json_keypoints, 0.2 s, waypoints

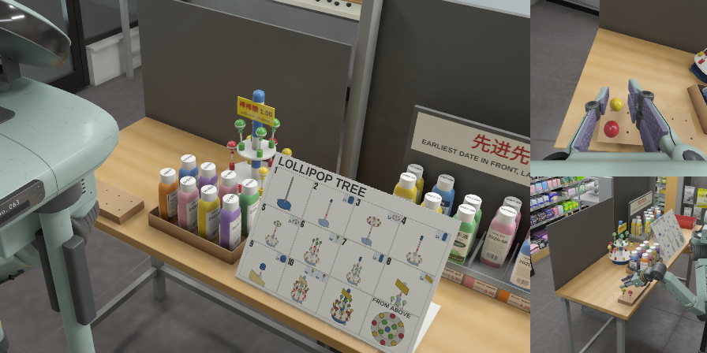R 559 353 125, 80 -12 -58, 1 -98 22, 31. Base. Camera -383 -745 946, 74 39 -55, 49 -87 4
{"arm": {"points": [462.1, 366.9, 194.8, 558.3, 377.7, 119.5, 559.0, 327.9, 130.5]}, "base": [0.0, 0.0, 0.000]}

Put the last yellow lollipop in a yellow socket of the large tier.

{"arm": {"points": [461.0, 367.2, 181.9, 557.1, 378.5, 106.6, 557.9, 328.7, 117.4]}, "base": [-0.1, 0.0, 0.000]}
